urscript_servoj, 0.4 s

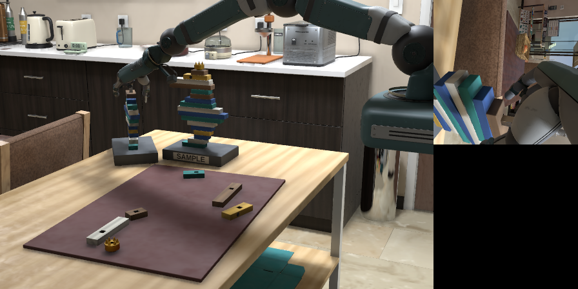R joints 2 64 52 10 -55, 886 -48 202, 43 -51 -74, 78 63 2, 46, tips 15 5 124, 15 88 125, 6 44 74. Torso joints 688. Base. Camera -113 1377 526, 43 -86 -27, -90 -44 -1
servoj([0.0353, 1.1130, 0.9117, 0.1707, -0.9664])
rq_move(132)
set_thumb([0.015, 0.005, 0.124])
set_index([0.015, 0.088, 0.125])
set_middle([0.006, 0.044, 0.074])
set_torso([0.688])
set_base([0.000, 0.000, 0.0000])

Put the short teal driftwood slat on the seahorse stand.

servoj([-0.0061, 1.0125, 1.1141, 0.1166, -0.8829])
rq_move(133)
set_index([0.015, 0.089, 0.125])
set_middle([0.006, 0.044, 0.073])
set_base([0.000, 0.000, -0.0004])
